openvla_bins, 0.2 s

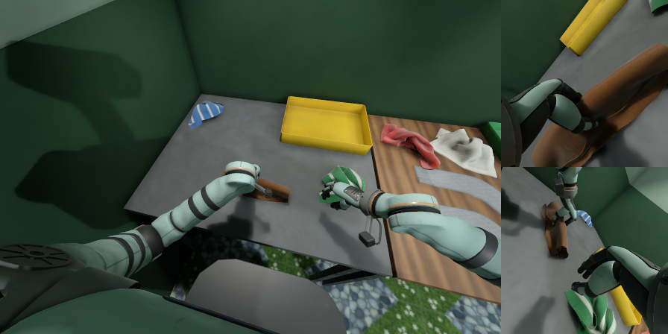R 229 98 526, -6 45 89, -51 -78 36, 18, tips 13 24 104, 18 55 105, 3 54 105. L 14 57 654, 3 59 81, -25 79 -56, 8, tips 12 -18 104, 19 -40 105, 2 -39 106. Base. Head 14 49. Camera 1381, -3 -58 -81

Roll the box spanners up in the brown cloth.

128 128 128 128 128 128 58 128 128 128 128 128 128 128 128 128 128 126 127 128 128 128 0 128 128 128 128 128 128 128 128 128 128 128 128 128 128
